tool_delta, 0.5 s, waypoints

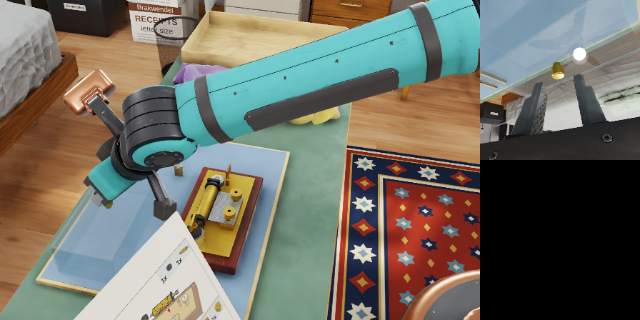R -196 545 562, -47 82 33, -57 0 -82, 33. Camera 662, 1 65 76, 100 -2 0

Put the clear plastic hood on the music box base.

R506499523500501500500
